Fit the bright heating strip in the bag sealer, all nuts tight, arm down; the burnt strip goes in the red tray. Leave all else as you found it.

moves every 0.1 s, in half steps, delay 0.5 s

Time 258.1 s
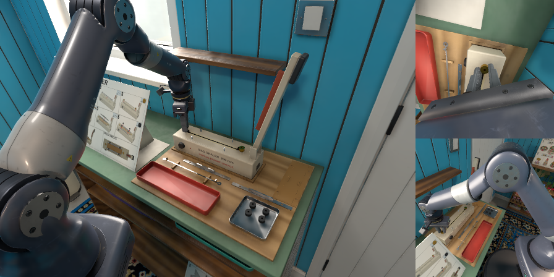C536 R473626443500600500490500599019e450518379

hold
R500502497501500499500
hold
hold
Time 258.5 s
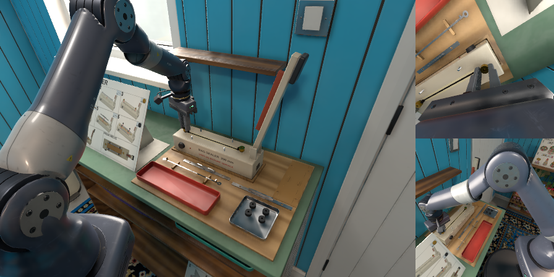C536 R473626443500600500428500569019e450518379

R501502499499518501510
R501502499499540501505
R500500497500570500500
R499500499500596500500
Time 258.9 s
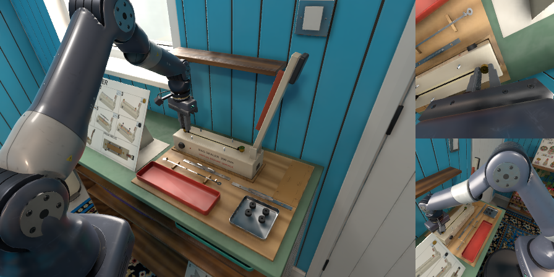C536 R473626443500600501427500568019e450517379

R499500499500610500500
R499502499500612500500
R500500497500610500500
R501500499500610500500
